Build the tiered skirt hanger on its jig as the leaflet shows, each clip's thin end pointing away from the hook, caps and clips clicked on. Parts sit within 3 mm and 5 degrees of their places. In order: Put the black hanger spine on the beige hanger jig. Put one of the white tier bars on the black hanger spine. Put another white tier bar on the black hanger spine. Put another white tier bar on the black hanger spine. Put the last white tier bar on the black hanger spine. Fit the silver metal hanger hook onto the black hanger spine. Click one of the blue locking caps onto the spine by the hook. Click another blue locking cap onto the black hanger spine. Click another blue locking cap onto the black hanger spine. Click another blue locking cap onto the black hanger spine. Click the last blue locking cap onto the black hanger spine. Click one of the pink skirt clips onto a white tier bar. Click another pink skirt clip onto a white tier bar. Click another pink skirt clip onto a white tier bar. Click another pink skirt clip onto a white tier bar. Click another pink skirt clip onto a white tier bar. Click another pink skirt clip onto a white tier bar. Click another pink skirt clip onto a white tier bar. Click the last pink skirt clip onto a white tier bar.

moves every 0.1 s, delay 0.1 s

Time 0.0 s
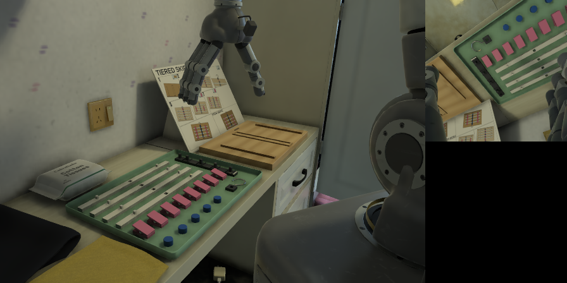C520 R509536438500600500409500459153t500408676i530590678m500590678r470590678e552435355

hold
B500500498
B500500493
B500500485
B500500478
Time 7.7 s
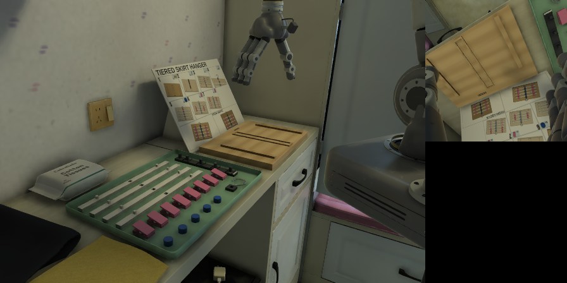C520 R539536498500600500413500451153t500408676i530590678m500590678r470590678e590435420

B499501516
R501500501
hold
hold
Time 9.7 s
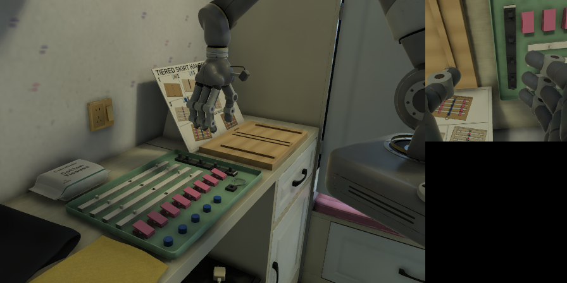C520 R503568481501600500438500421082t500440676i530545678m500545678r470545678e571444433

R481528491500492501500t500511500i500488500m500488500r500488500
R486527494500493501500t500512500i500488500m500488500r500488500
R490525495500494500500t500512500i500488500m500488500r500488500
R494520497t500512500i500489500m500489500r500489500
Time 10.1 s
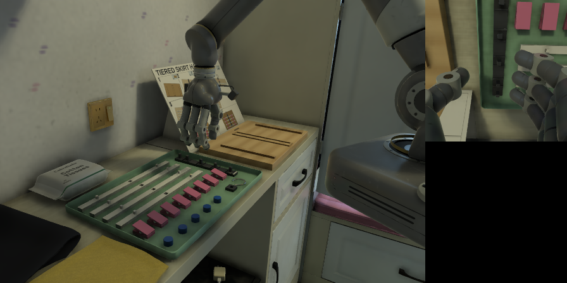C520 R496581478501600499448500415055t500452676i530531678m500531678r470531678e564450438

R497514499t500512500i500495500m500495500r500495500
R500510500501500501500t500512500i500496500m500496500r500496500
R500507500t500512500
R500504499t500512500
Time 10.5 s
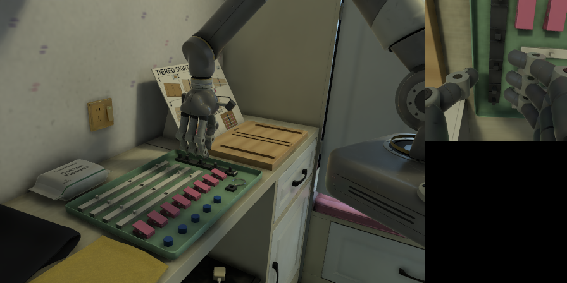C520 R494587477500600500449500414035t500465676i530523678m500523678r470523678e560454441

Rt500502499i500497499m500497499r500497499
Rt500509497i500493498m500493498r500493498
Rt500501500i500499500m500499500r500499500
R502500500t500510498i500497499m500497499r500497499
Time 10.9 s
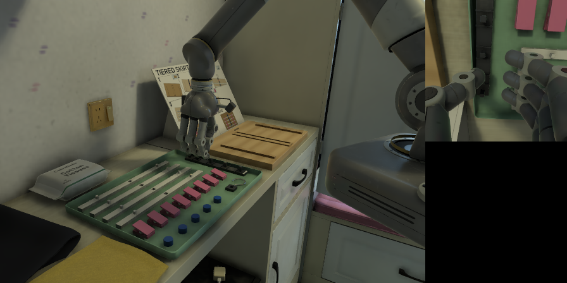C520 R494588477500600500449500414020t500475674i530518677m500518677r470518677e560454441

R509500501500501500500t500500501i500503501m500503501r500503501
R515499502499502500500t500502500i500499500m500499500r500499500
R515499502t500498502i500503501m500503501r500503501
R512500501500501500500
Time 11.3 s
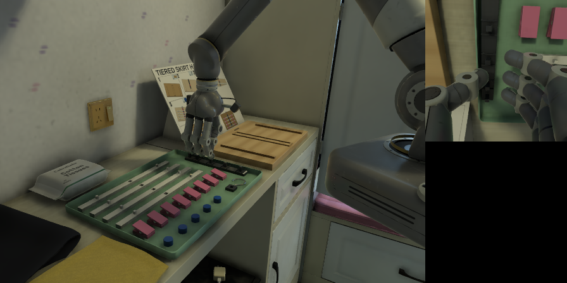C520 R500588478500600500448500415019t500477675i530519677m500519677r470519677e563452441

R506500500
hold
hold
R500510500
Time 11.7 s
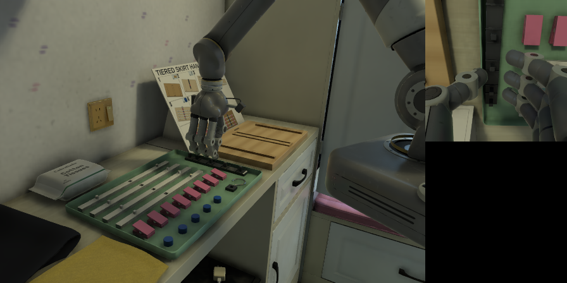C520 R501588478500600500447500415022t500476676i530521678m500521678r470521678e563452440

R500519499
R500517499
R499510499
R498507495
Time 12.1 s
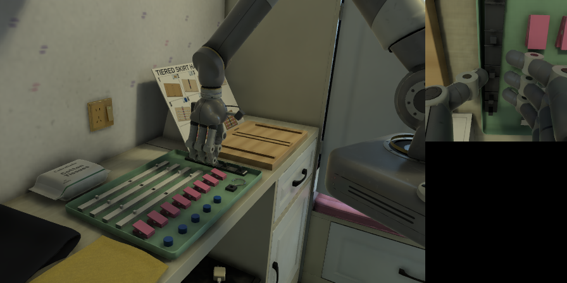C520 R501593478500600500447500415021t500477676i530521678m500521678r470521678e561454442

R495506491
R493506488
R492506487t500503500
R494504490t500507499
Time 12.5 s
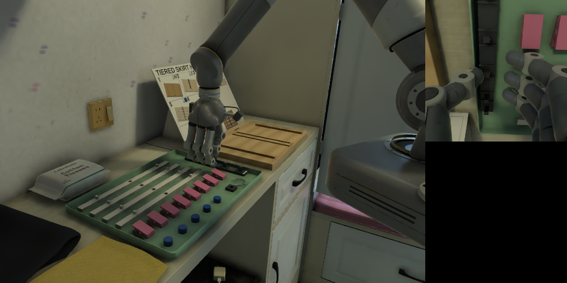C520 R499593475501600502447502415030t500467678i530521678m500521678r470521678e560454440

R497501495t500511498
R499497498t500515497
R501494500t500517496
R502495502t500514496
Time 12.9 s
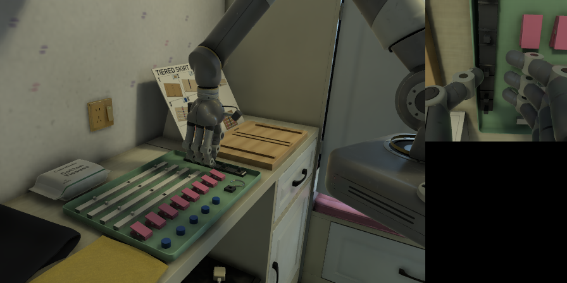C520 R499592474501600501448501415022t500476676i530521678m500521678r470521678e561453440

Rt500504499
Rt500497501
Rt500495501
R500500500t500495501
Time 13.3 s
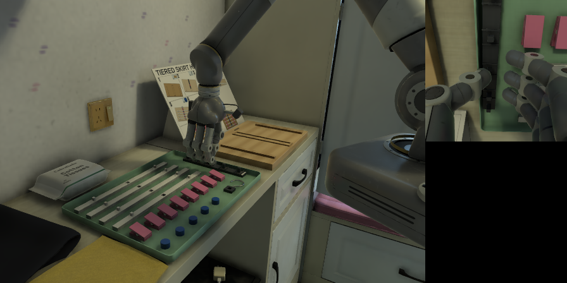C520 R499591475500600500448500415018t500480675i530521678m500521678r470521678e561453441

R502503504
R504506507
R503508505
R500508501
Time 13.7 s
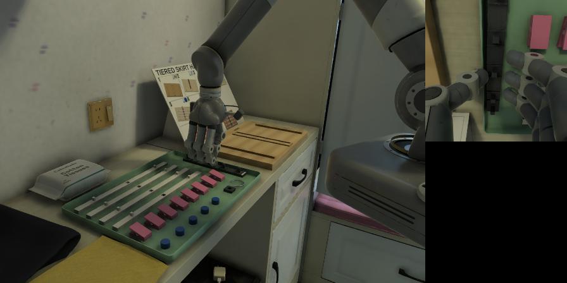C520 R501593477500600500447500415021t500477676i530521678m500521678r470521678e561454442

R497505496
R495504491500499500500
R493504488
R493504487
